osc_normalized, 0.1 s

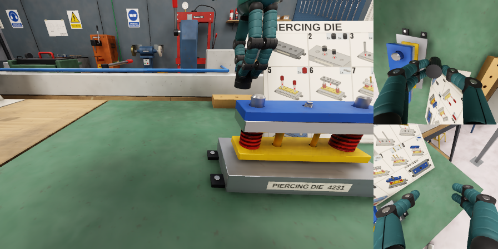R 575 -174 1072, 72 9 -69, 12 -99 0, 65, tips 0 -42 145, 12 40 147, -12 40 147. L 474 217 1020, 0 1 -100, 64 77 1, 22, tips 0 18 146, 12 -21 147, -12 -21 147. Base. Head 46 26. Camera 172 66 1053, 63 65 -44, 72 -70 0

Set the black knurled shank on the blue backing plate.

[0.000, 0.000, 0.000, 0.000, 0.000, 0.000, -0.04, 0.000, 0.000, 0.000, 0.000, 0.000, 0.000, 0.000, 0.000, 0.000, -0.018, -0.154, 0.025, -0.002, -0.007, 0.132, 0.88, 0.000, 0.000, 0.000, 0.000, 0.000, 0.000, 0.000, 0.000, 0.000, 0.000, 0.000, 0.000, 0.000, 0.000]
